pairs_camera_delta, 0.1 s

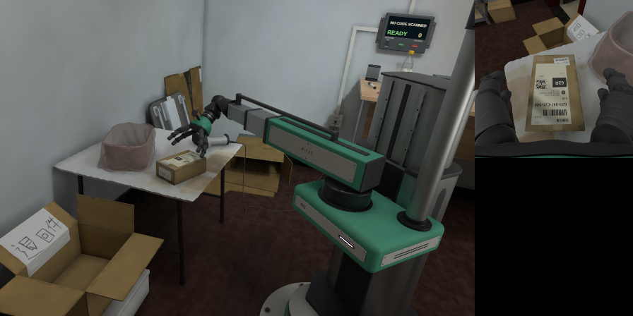R -213 -44 1406, -55 77 -33, -78 -32 54, 126, tips 18 -83 141, 18 83 141, -18 83 141, -18 -83 141. Camera 1143, 8 -91 -41

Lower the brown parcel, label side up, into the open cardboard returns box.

position x=-2 y=+6 z=+2 rotation rx=+1.5 ry=+0.5 rz=-0.9 thumb thumb_x=+0 thumb_y=+4 thumb_z=+3 index index_x=+0 index_y=-6 index_z=+3 middle middle_x=+0 middle_y=-5 middle_z=+3 ring ring_x=+0 ring_y=+5 ring_z=+3
